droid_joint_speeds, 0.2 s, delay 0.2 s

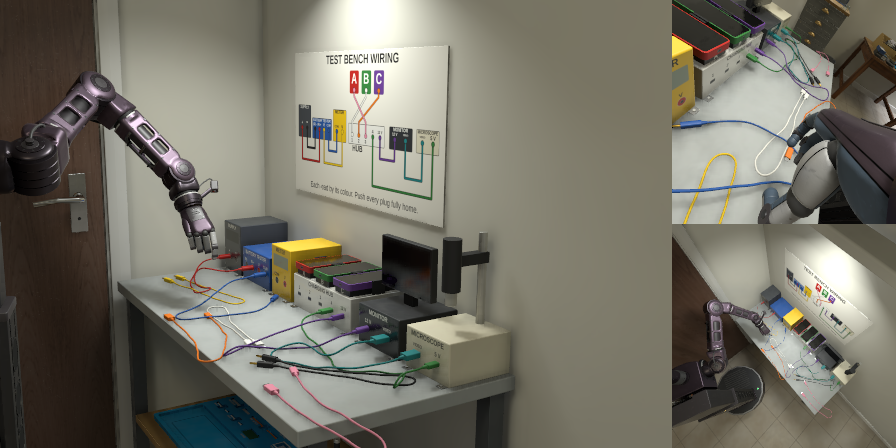R joints 119 15 124 111 19 28 -73, 227 -513 118, 12 -17 -98, -98 -19 -9, 33, tips 13 8 94, 13 70 94, 5 37 62, -8 34 56, -18 33 50. Torso joints 642. Base. Camera -1514 -351 523, 95 -25 -19, -26 -97 0

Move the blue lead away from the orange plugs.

[0.07, 0.16, -0.04, 0.42, -0.06, -0.11, -0.10, 0.88, 0.003, 0.031, 0.001, 0.003, -0.036, -0.001, 0.000, 0.000, 0.000, 0.000, 0.000, 0.000, 0.000, 0.000, 0.000, 0.000, 0.000, 0.000, 0.00]
